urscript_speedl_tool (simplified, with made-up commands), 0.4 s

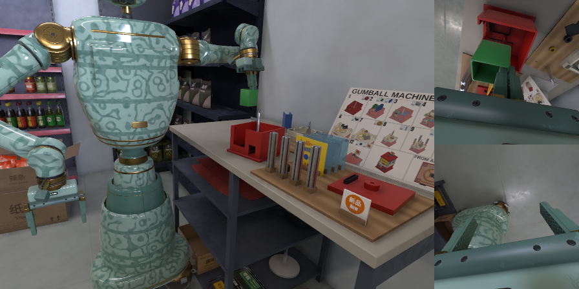R -436 437 617, 0 100 0, -86 0 -52, 110. L 143 79 993, 16 97 -19, 75 0 66, 2. Base. Camera 1143, 1 29 96, 100 -3 0

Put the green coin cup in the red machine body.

right: speedl(in_tool([0.000, 0.000, 0.000, 0.00, 0.00, 0.00]), a=5)
right: rq_move(0)
left: speedl(in_tool([0.025, 0.000, 0.118, 0.01, 0.00, -0.04]), a=5)
left: rq_move(255)
set_base([0.000, 0.000, 0.000])
